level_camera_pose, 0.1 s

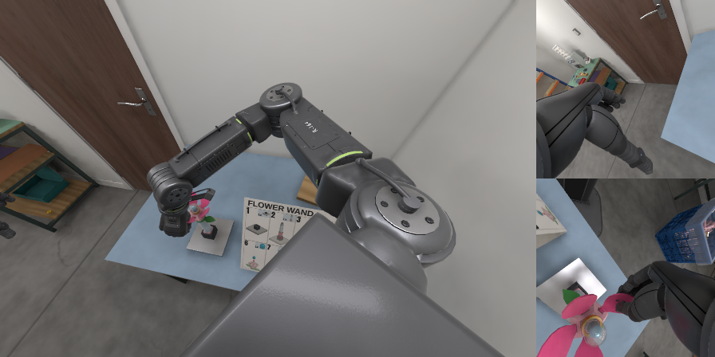R -240 494 231, -19 83 52, -17 50 -85, 0, tips 12 35 104, 21 46 105, 5 47 105, -8 36 47, -18 35 42. L -505 316 159, 0 100 0, 70 0 -71, 81, tips 13 10 103, 18 -89 104, 3 -90 105, -11 -90 102, -24 -88 86. Base. Head -44 51. Camera 741, 0 78 62, 100 0 0
R440624308481583552483550415000t500500500i500500500m500500500r500500500l500500500 L374579290500600500570500429081t500500500i500500500m500500500r500500500l500500500 B500500500 E500500

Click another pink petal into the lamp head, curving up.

R440624309t506534479i494481489m499479486l500500501
